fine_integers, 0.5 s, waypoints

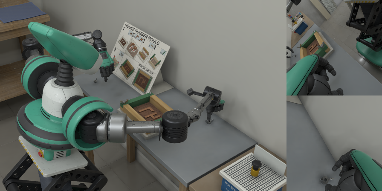R 699 -204 47, 3 2 -100, 84 54 3, 20, tips 15 22 125, 15 72 126, 7 44 74, -10 40 66, -21 39 60. L 426 318 101, 4 1 -100, 19 98 2, 21, tips 15 -22 124, 16 -72 125, 7 -44 74, -10 -41 66, -21 -39 60. Base. Camera -400 -1175 1089, 49 68 -55, 81 -59 0
69915,-20401,4681,14980,27426,436,2032,1510,2225,12460,1532,7160,12558,654,4353,7427,-957,4038,6594,-2123,3891,5977,42557,31788,10115,3041,30911,288,2050,1516,-2228,12399,1551,-7163,12496,662,-4395,7382,-996,-4056,6598,-2139,-3943,5975,0,0,0

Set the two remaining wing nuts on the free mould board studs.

69909,-20387,4688,14986,27426,435,2052,1522,2201,12462,1526,7169,12556,648,4343,7379,-961,4043,6555,-2095,3881,5951,43474,43298,6773,-5740,30723,-169,2052,1529,-2212,12401,1549,-7170,12494,659,-4392,7388,-1002,-4068,6556,-2111,-3947,5981,-18,-4,-1
